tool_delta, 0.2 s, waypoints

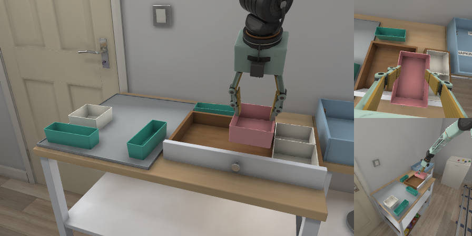R 230 338 768, 12 93 34, 94 0 -35, 94. Base. Camera 493, 0 43 90, 100 1 0

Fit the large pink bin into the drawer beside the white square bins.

R494504509499499500500 B500500500
